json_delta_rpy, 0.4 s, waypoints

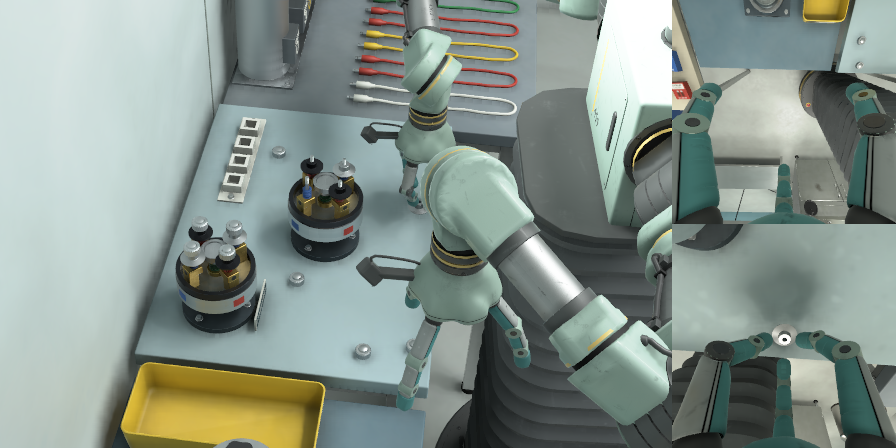R 333 -161 40, -1 0 -100, -50 -87 0, 31, tips 0 -24 147, 21 12 146, -20 12 147. L 329 412 329, 0 0 -100, 45 -89 0, 142, tips 0 82 147, 71 -41 147, -71 -41 147. Base. Camera 429 1178 1266, 2 -71 -70, -100 -5 2

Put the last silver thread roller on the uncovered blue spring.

{"right": {"position": {"x": 1.1, "y": -1.3, "z": -19.8}, "grip": 0.14, "thumb": {"thumb_x": 0.0, "thumb_y": 7.1, "thumb_z": 0.1}, "index": {"index_x": -4.0, "index_y": -2.0, "index_z": 0.0}, "middle": {"middle_x": 4.0, "middle_y": -2.0, "middle_z": 0.0}}, "left": {"position": {"x": -0.1, "y": -0.5, "z": 0.2}, "rotation": {"roll": -0.1, "pitch": -0.3, "yaw": -0.3}}, "base": {"forward": -0.1, "left": 0.0, "turn_left": 0.0}}
